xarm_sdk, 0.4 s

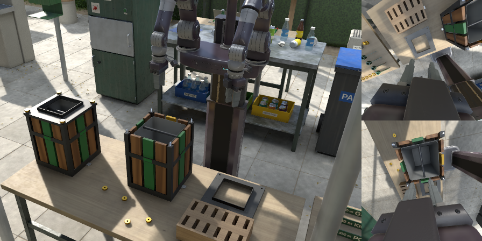R 394 -183 595, 0 0 -100, -100 0 0, 35. L 411 189 602, 1 -1 -100, -57 -82 0, 37. Base. Camera 1749 567 1323, -78 -36 -51, -43 90 2
right.set_servo_cartesian([394.5, -182.8, 594.7, -180.0, 0.1, -90.0])
right.set_gripper_position(314)
left.set_servo_cartesian([411.0, 188.6, 601.9, 179.9, -0.5, -34.4])
left.set_gripper_position(337)
base.move(0.0, 0.0, 0.0)

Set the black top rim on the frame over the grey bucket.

right.set_servo_cartesian([395.6, -182.9, 561.2, -179.9, 0.1, -90.0])
left.set_servo_cartesian([411.0, 187.9, 568.2, 179.9, -0.5, -34.4])
base.move(-0.1, 0.1, 0.0)
